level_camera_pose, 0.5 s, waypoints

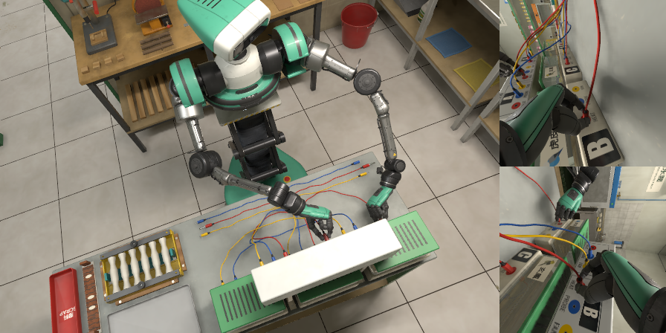R 110 1128 305, 25 63 -74, 95 0 32, 1, tips 16 36 123, 17 59 125, 7 45 63, -10 43 56, -22 42 51. L 350 1319 407, 26 56 -79, 95 1 32, 0, tips 15 -37 124, 17 -59 126, 6 -45 62, -10 -43 56, -22 -42 51. Base. Camera 1370, -11 88 45, 99 12 0
R528782326525563426595500532001t500500500i500500500m500500500r500500500l500500500 L587830352526556421595501532000t500500500i500500500m500500500r500500500l500500500 B500500500

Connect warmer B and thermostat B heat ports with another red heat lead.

R527782328525553419595503532005t500498500i500502500l501500500 L586830354529549418595498532005t500504500i499497500l501501501
